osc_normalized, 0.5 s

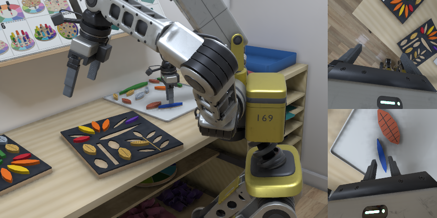R 335 -440 45, 1 0 -100, 46 -89 0, 33. L 365 319 386, 40 -2 -91, -5 -100 0, 110. Base. Camera -46 1120 668, 24 -89 -38, -97 -23 -7

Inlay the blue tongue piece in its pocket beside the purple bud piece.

[0.000, 0.001, -0.094, 0.000, 0.000, 0.000, 0.40, 0.000, 0.000, 0.000, 0.000, 0.000, 0.000, -1.00, 0.000, 0.000, 0.000]
